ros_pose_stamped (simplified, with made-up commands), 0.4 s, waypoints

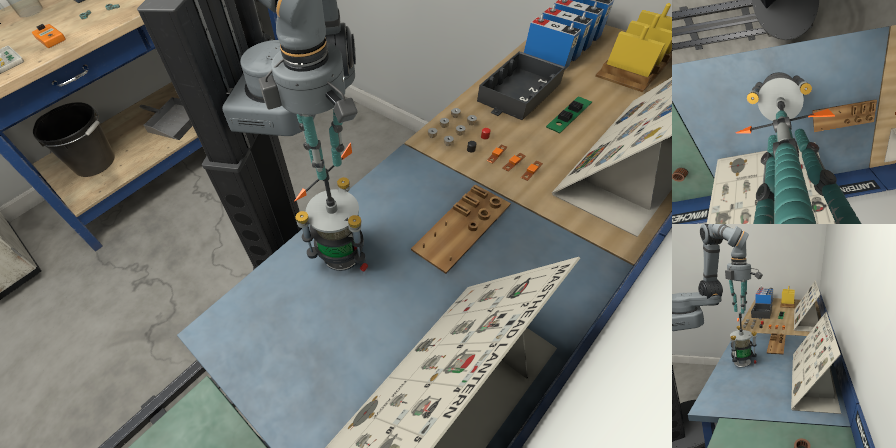R 288 -328 1132, -1 -2 -100, -5 100 -2, 30. Base. Camera 512 -845 1667, -25 57 -78, 96 25 -12
pose: {position: {x: 0.2884, y: -0.3280, z: 1.1316}, orientation: {x: 0.027, y: -1.000, z: 0.008, w: 0.004}}
gripper: {position: 0.0302}
base: {forward: 0.0000, left: 0.0000, turn_left: 0.000}

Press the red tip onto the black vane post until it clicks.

pose: {position: {x: 0.3131, y: -0.3212, z: 1.1432}, orientation: {x: 0.303, y: -0.951, z: 0.038, w: 0.054}}
base: {forward: 0.0000, left: -0.0001, turn_left: 0.000}
